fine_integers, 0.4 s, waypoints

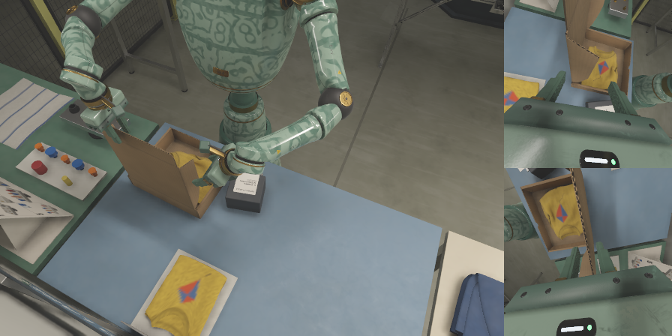R 524 -102 348, -2 9 -100, 100 -1 -2, 31. L 493 137 273, -1 -70 -71, -100 1 0, 80. Base. Camera 900 502 1060, -49 -26 -83, -43 90 -3
52448,-10155,34848,-21721,-21592,-848,3099,49276,13749,27292,17555,-17693,7155,7952,0,0,0

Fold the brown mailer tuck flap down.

52548,-6484,34669,-22240,-22082,165,3099,49303,13741,27261,17552,-17616,7306,7952,-2,-47,1
